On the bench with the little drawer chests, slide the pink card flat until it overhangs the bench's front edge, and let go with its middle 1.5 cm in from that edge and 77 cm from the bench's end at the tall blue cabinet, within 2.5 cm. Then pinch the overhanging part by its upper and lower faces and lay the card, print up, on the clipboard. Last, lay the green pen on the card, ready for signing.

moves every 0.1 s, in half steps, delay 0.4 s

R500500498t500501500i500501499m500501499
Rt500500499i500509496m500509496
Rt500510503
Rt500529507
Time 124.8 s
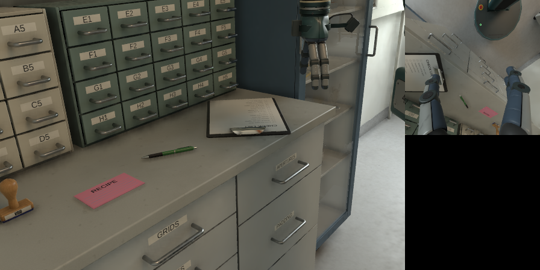C523 R554556453500600500503500400106t500437622i510562623m490562623e584457427

Rt500530506i500503498m500503498
Rt500534502
Rt500535495
Rt500533492
Rt500531488
Rt500528484
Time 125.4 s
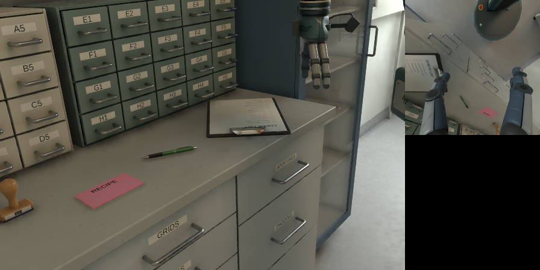C523 R554556453500600500503500400098t500458628i510571620m490571620e584457427

Rt500522483
Rt500515483
Rt500509484
Rt500506484
Rt500504486
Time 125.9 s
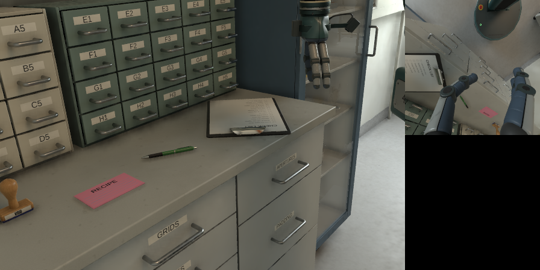C523 R554556453500600500503500400051t500506617i510571619m490571619e584457427

Rt500502491
R498498496
Rt500500499
hold
hold
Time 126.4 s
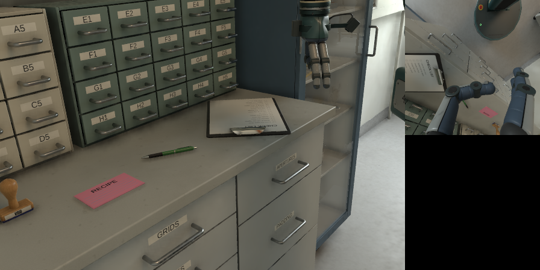C523 R554556453500600500503500400034t500523592i510571619m490571619e584457427

Rt500500499
R500500498
R500510498t500500498e500510500
R500524498e500524500
R500538498e500538500
R498548498e496544504
R498552498e494544506
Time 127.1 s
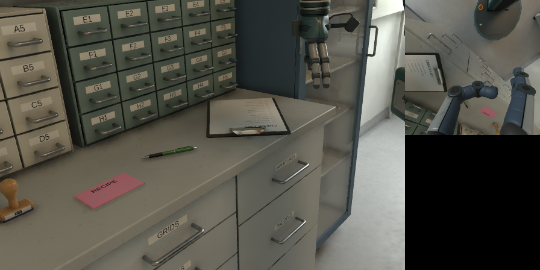C523 R554555453500600500503500400034t500523588i510571619m490571619e584457427

R500544498e498542502
R500540498e500540500
R500538498e502540498
R500538498e502542498
R500540498e502542498
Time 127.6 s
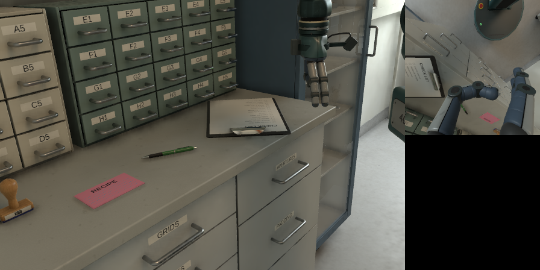C523 R554566453500600500503500400034t500523586i510571619m490571619e583467428

R498536498e504540496
R498522498e508532493
hold
hold
hold
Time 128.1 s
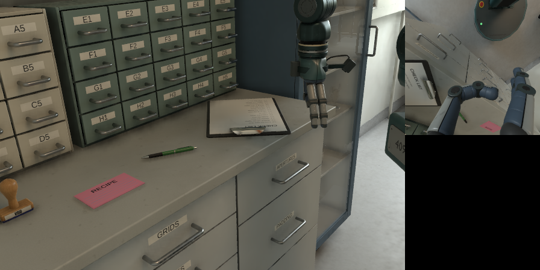C523 R554578453500600500503500400034t500523586i510571619m490571619e583478428

hold
hold
R488502495500506500500
R473502490498514502500
R455502485498524504500
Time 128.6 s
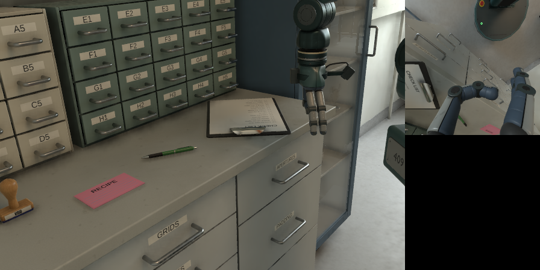C523 R554580453500600500503500400034t500523586i510571619m490571619e584482427

R443500480498532504500
R437500478496536504500
R435502478496536504500
R433502478496536506500
R433502478498538506500
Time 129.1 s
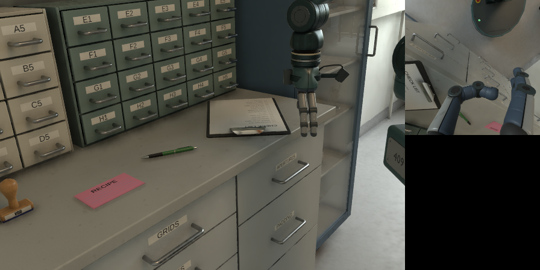C523 R549581452498600499493499400034t500523586i510571619m490571619e581483427

R433502478498538506500
R435502478496536506500
R435502478496536506500
R435500478496536504500
R435500478496536504500
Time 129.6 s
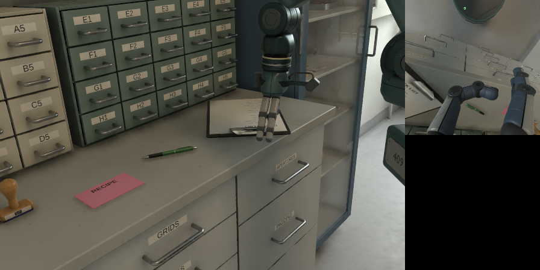C523 R531581446494600497460494409034t500523586i510571619m490571619e569484426

R435502478498536506500
R435502478498538506500
R435500480496538506500
R435500478496536506500
R435500478498536506500
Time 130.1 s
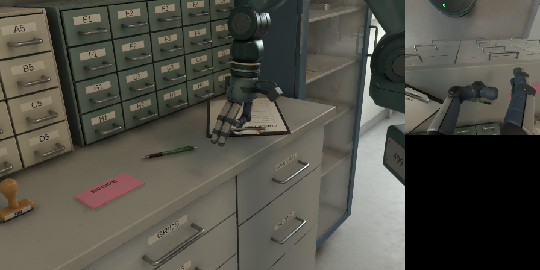C523 R513582440489599496432489428034t500523586i510571619m490571619e557487424

R435502478498536506500
R437502478496536506500
R439506480496538506500
R439510480498538506500
R439520478498536506500
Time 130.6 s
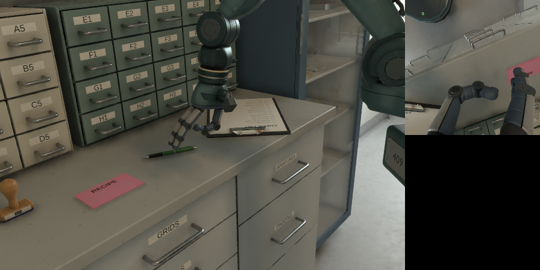C523 R495582435483599497412484456034t500523586i510571619m490571619e546490420

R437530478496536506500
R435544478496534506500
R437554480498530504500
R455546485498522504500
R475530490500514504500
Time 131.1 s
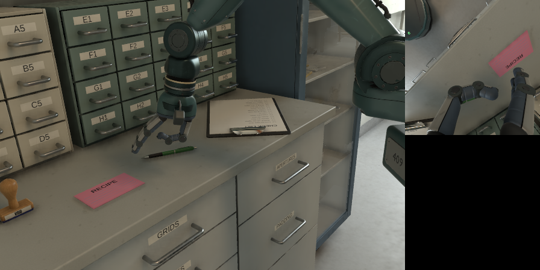C523 R477585429479598501403479489034t500523586i510571619m490571619e534496415

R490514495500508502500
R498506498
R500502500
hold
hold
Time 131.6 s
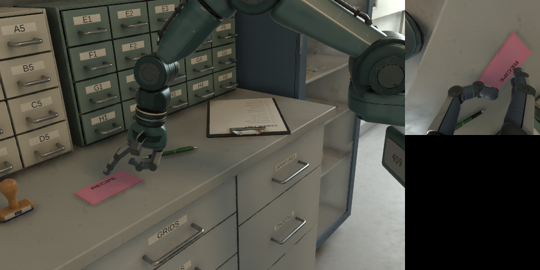C523 R463597425476597503404476513034t500523586i510571619m490571619e521507411

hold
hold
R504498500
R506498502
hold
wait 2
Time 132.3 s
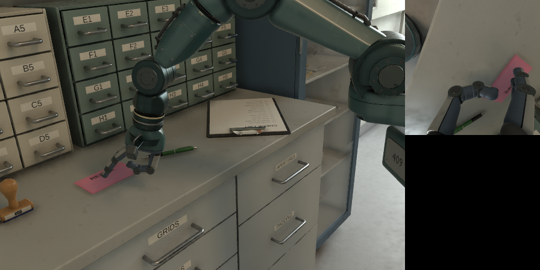C523 R462598425476597504404476514034t500523586i510571619m490571619e520508411

R497498512500502500500
R490496527500506500500
R483496543500508500500
R481498549500508500500
R485498541500506502500
R492498526500504502500
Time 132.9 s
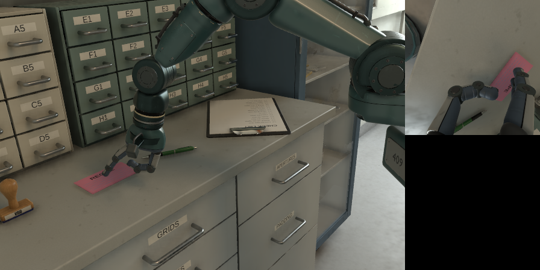C523 R462598427476597504404476515034t500523586i510571619m490571619e520508412

R497496514
R500498506
hold
hold
hold
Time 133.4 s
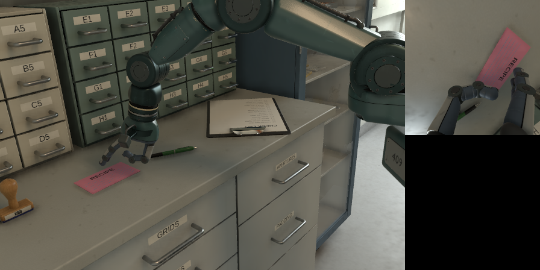C523 R458597437476597505405476521034t500523586i510571619m490571619e519514417

R500510498
R498522498
R498530500
R500530500
R500528498
R500522498
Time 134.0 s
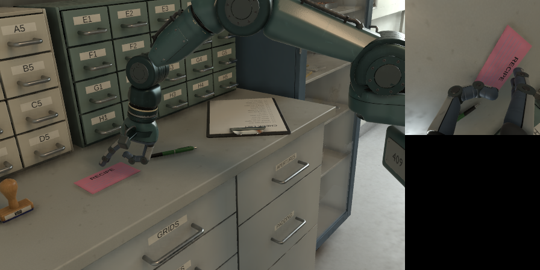C523 R457599437476597505405476521034t500523586i510571619m490571619e518515417

R502512500
R502504500
Ri500499501m500499501
Ri500498502m500498502
R504500496500502498500i500497503m500497503
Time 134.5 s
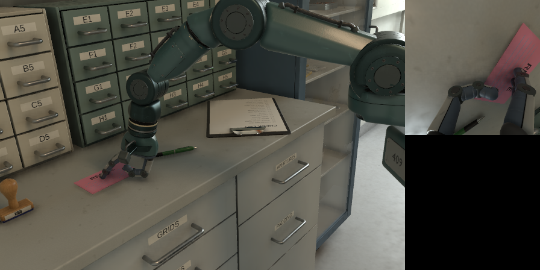C523 R456606437476597505405476521034t500523586i510572618m490572618e516520418

R513500483i500495503m500495503
R522500465i500493504m500493504
R533500450
R540502438
R542504433
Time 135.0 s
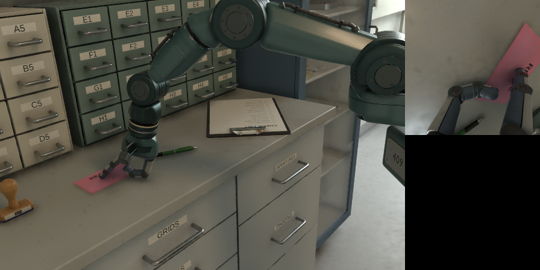C523 R457606437476597505406475521036t500523586i510574618m490574618e516520418

R542504433
R542502433
R542502433
R544502433
R544504435
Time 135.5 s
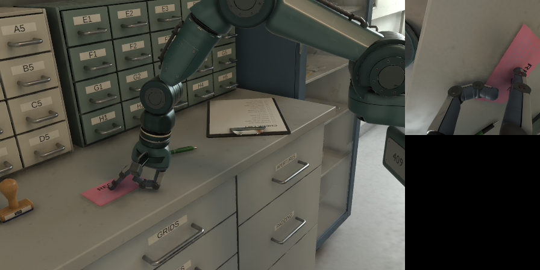C523 R465606423475597506406474522034t500523586i510572619m490572619e518511411

R540504440
R533502450
R526504462i500502498m500502498
R520502473i500506495m500506495
R513488485i500507494m500507494
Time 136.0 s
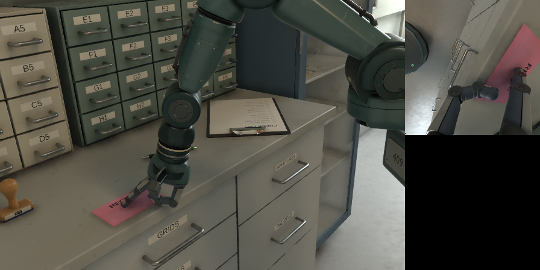C523 R475606406475597506406474522034t500523586i510572619m490572619e520503400

R506472494i500503496m500503496
R504466500i500498501m500498501
R504470502i500495504m500495504
hold
R502494500
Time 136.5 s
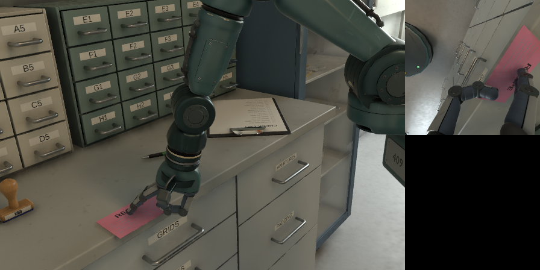C523 R479605398476597506405475521039t500523586i510577615m490577615e521500393

hold
hold
R500514504
R496528506
R496534506
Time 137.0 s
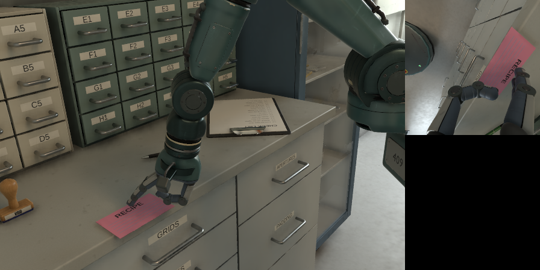C523 R480600398477597505405476521035t500523586i510573618m490573618e525497393

R496530506
R500518504
Ri500499501m500499501
Ri500496503m500496503
Ri500493504m500493504
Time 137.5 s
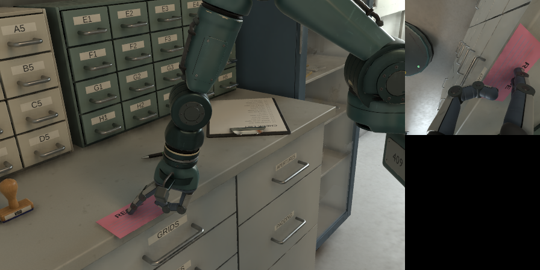C523 R479606399477597505405476521034t500523586i510572619m490572619e521500394

Ri500491505m500491505
R506502498i500492504m500492504
R512500497i500494502m500494502
R512488497
R508476497
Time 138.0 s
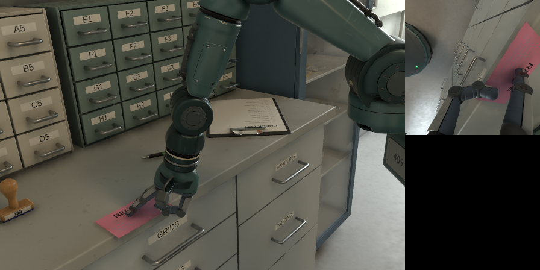C523 R478607400475597505406475521035t500523586i510573619m490573619e520501394

R504468498i500503499m500503499e522484507
R504470500
R504482502
Rt500499499
hold
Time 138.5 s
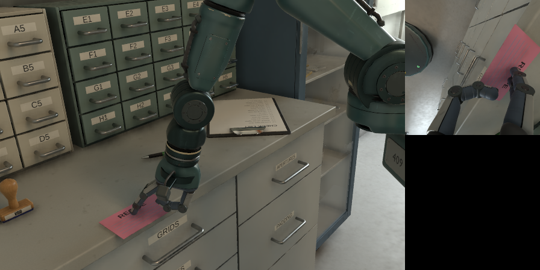C523 R479603399476597505405476521029t500523586i510567621m490567621e522499393

hold
R502498494500492504500t500491516i500487504m500487504
R501496486501486508500t500457537i500479504m500479504
R502494476501478512500
R500494468501472516500i500486501m500486501
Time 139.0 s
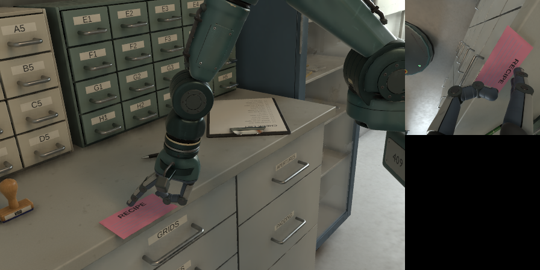C523 R479600399477597505405476521035t500523585i510572619m490572619e525497395

R500494464501468518500t500467506i500488500m500488500
R500496464501472520500t500471501i500488500m500488500
R502500476500488524500t500481499i500488500m500488500
R503502488502508526500t500499499i500488500m500488500
R504504496506520528500t500509499i500488500m500488500
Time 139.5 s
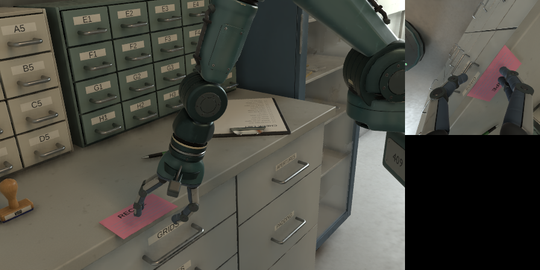C523 R479599393466594501406466503053t500482622i510550623m490550623e526496393

R504504498506526528500t500510500i500488500m500488500
R504502500506526530500t500510500i500488500m500488500
R504504500504524530500t500511500i500489500m500489500
R502504500504524530500t500508499i500494499m500494499
R502504502506524530500t500503500i500497500m500497500
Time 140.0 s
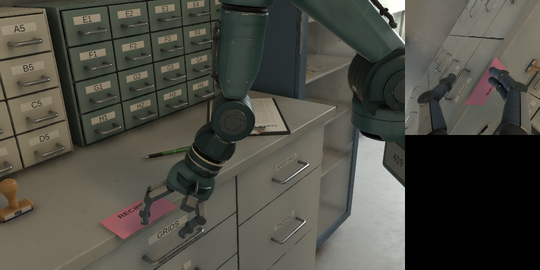C523 R479599388445584505416445502051t500466622i510532623m490532623e524496386

R502504502506524530500t500506499i500495499m500495499
R500504502504524530500t500515495i500488497m500488497
R498504502506524530500t500503500i500498500m500498500
R500506502512522529500t500497501i500502501m500502501
R498506504516520529500
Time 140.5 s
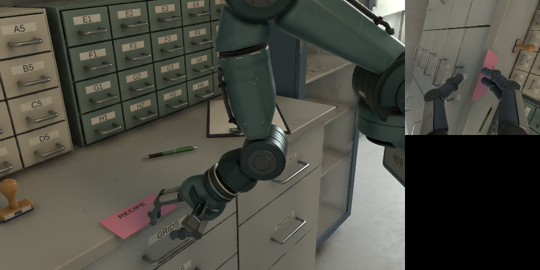C523 R479600388428565523436424516030t500477622i510521623m490521623e517505377

R496506506516518529500
R496506506518518529500m500502500
R496506506518518529500i500501500
R494508506518520527500
R494506508518520527500
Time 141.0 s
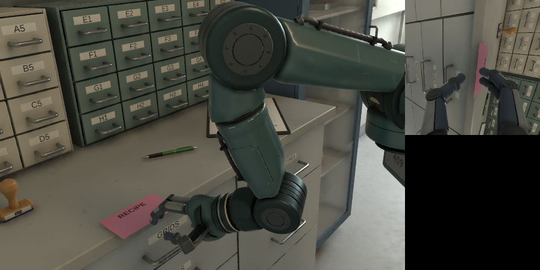C523 R478602389420541544463409518024t500480622i510518623m490518623e510521364

R494506508518518527500
R494506508516516525500
R489504513511512519500
R483502519505506510500
R476500525504502504500
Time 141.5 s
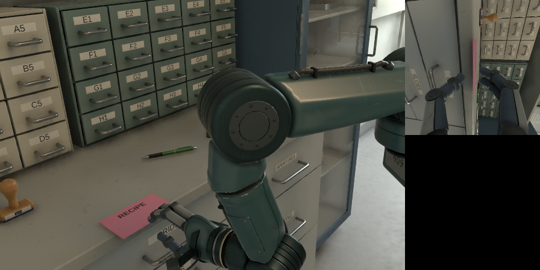C523 R476603391422511562490401505026t500479622i510519623m490520623e509539354

R476500527
R487500517
hold
hold
Rt500504500i500496500m500496500
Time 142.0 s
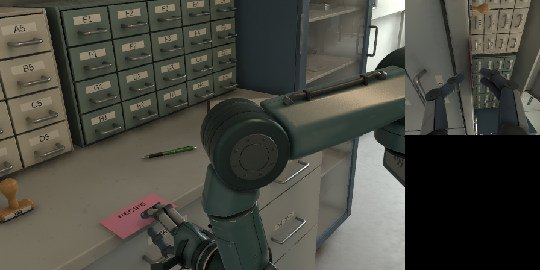C523 R471604395427496568502400497026t500479622i510520623m490520623e510548355

R502498502i500495500m500495500
Rt500504500i500495500
Rt500504500i500495500m500495500
Rt500504500i500495500m500495500
Rt500504500i500495500m500495500
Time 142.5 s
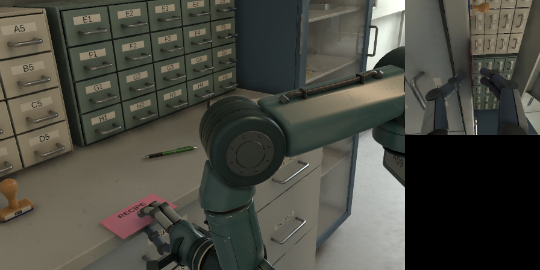C523 R470604396427496568502400497023t500481622i510518623m490518623e509548358

Rt500504500i500495500m500495500
Rt500504500i500495500m500495500
Rt500504500i500495500m500495500
Rt500504500i500495500m500495500
Rt500504500i500495500m500495500
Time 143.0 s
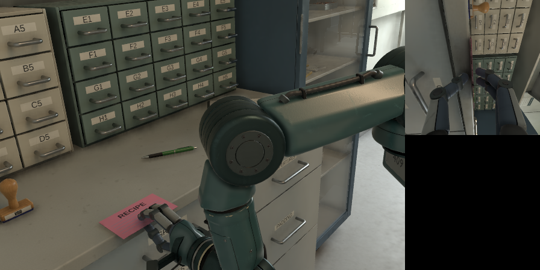C523 R470604396427496568502400497010t500487622i510511623m490511623e509548358

Rt500504500
Rt500503499i500497499m500498499
Rt500507496i500494496m500495497
Rt500510494i500491495m500492495
hold
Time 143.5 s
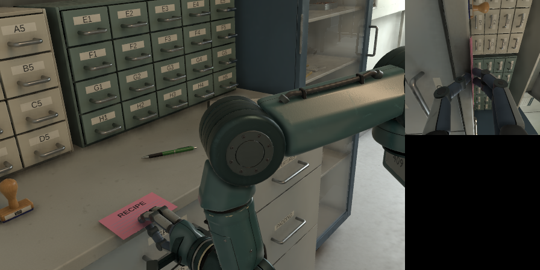C523 R470604396427496568502400497000t500491622i510506624m490506624e509548358

R502496502t500510495i500491496m500492496
R502486500m500492497
R504474500
R504470500
R504472500
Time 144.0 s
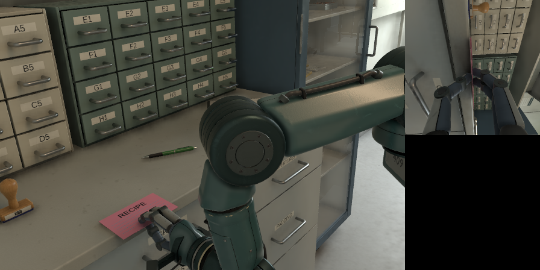C523 R470604396427496568502400497000t500493621i510505623m490505622e509548358

R504484500
hold
R502498502
hold
R502496504
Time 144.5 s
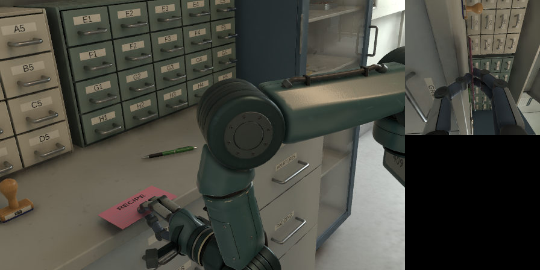C523 R470598396427497568502400497000t500493621i510505623m490505623e509543357

R505482514498502500500
R508466529494506498500
R515446545492510494500
R518432561493512492500
R523440580490516493500
R528458592490518493500
R530476600490520493500
